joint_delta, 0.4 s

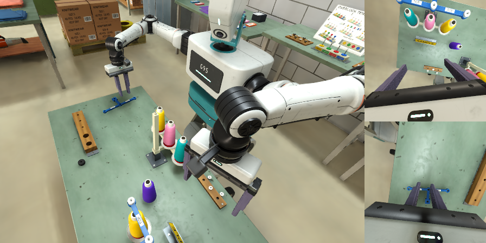R joints 93 81 -94 116 -85 86 -62, 374 -365 838, -1 10 -99, 99 10 0, 33. L joints -14 132 21 95 -49 88 -142, 409 390 1048, 0 0 -100, 34 -94 0, 128. Torso joints 275. Base. Camera 610 525 1499, -42 -58 -70, -84 53 6

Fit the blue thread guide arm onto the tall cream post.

R483470411380431427373500 L499499501500499501501500 B500500500
